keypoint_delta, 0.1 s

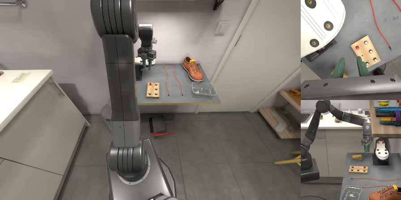R -22 446 691, -1 100 1, 87 1 -49, 31. Camera 608, 0 75 66, 100 0 0

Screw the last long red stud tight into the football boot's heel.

R515534487499501493506500507
